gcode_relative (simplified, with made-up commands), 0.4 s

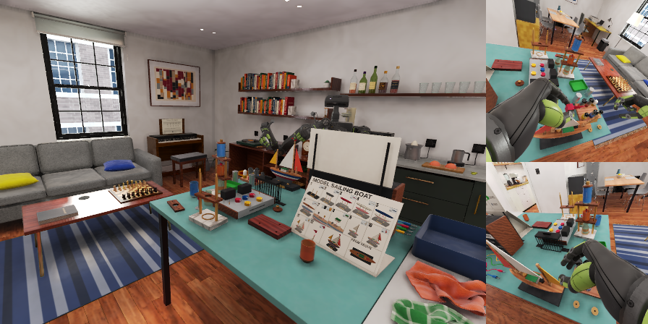R 344 -445 1082, 23 63 -74, 94 -34 0, 18, tips 15 30 124, 23 63 126, 6 63 125, -10 40 66, -22 39 60. L 443 -210 1166, -32 -72 -62, -94 33 11, 2, tips 15 -36 124, 16 -60 125, 7 -45 62, -10 -43 56, -22 -42 51. Base. Camera 2138 198 1404, -87 -43 -24, -45 89 3

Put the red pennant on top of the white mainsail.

T1 G91 G1 X0.0 Y0.0 Z0.0 A0.0 B0.0 C0.0 S17.7
T2 G91 G1 X-1.4 Y-0.8 Z-1.6 A1.2 B-2.9 C0.0 S0.1
